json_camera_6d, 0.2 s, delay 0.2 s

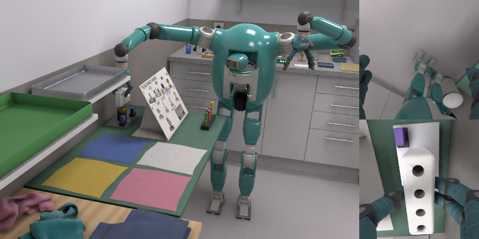R -307 -136 2033, -4 93 36, -96 -13 24, 26, tips 0 -21 145, 12 22 146, -12 22 146. L 593 -262 1902, -3 93 36, -96 7 -27, 126, tips 0 75 145, 12 -74 147, -12 -74 147. Base. Camera 776, 3 -93 -36
{"right": {"position": [-0.307, -0.136, 2.033], "rotation": [-0.271, 0.335, -0.902, -0.962, -0.134, 0.239], "gripper": 0.026, "thumb": [0.000, -0.021, 0.145], "index": [0.012, 0.022, 0.146], "middle": [-0.012, 0.022, 0.146]}, "left": {"position": [0.593, -0.262, 1.902], "rotation": [0.274, 0.355, -0.894, -0.961, 0.074, -0.265], "gripper": 0.126, "thumb": [0.000, 0.075, 0.145], "index": [0.012, -0.074, 0.147], "middle": [-0.012, -0.074, 0.147]}, "base": [0.000, 0.000, 0.000]}

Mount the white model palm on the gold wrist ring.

{"right": {"position": [-0.308, -0.128, 2.036], "rotation": [-0.271, 0.336, -0.902, -0.962, -0.134, 0.240], "gripper": 0.011, "thumb": [0.000, 0.006, 0.132], "index": [0.012, -0.001, 0.137], "middle": [-0.012, -0.003, 0.136]}, "left": {"position": [0.594, -0.263, 1.902], "rotation": [0.274, 0.355, -0.894, -0.961, 0.074, -0.265], "gripper": 0.126, "thumb": [0.000, 0.075, 0.145], "index": [0.012, -0.074, 0.147], "middle": [-0.012, -0.074, 0.147]}, "base": [0.000, 0.000, 0.000]}
